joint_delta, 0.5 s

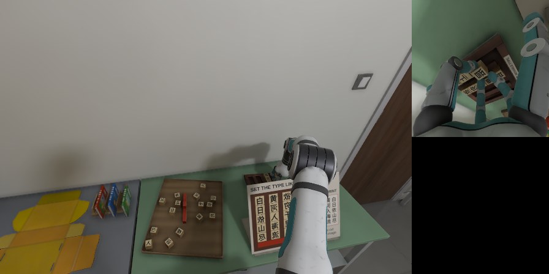R joints 33 60 64 0 55 -117, 633 -370 70, 0 0 -100, 11 99 0, 28, tips 0 -21 146, 101 -33 138, 14 18 147, -12 19 146, -105 -34 136. Torso joints 693. Base. Camera 29 167 876, 80 -16 -58, -20 -98 0

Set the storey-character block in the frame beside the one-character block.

R499509501499490503485t500503498i500500500m498498499r501499499l499500499 B500500500
